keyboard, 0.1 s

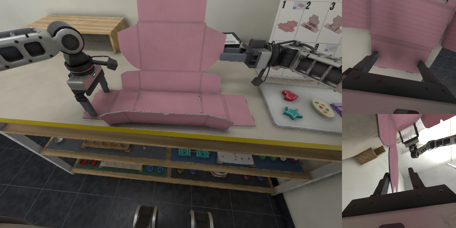R 165 219 439, -100 1 9, -9 -19 -98, 50. L -252 346 355, 0 100 0, -7 0 -100, 108. Base. Head 5 50. Camera 361, 0 76 64, 100 0 0

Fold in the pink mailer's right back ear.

R> d9 s1 L> x1
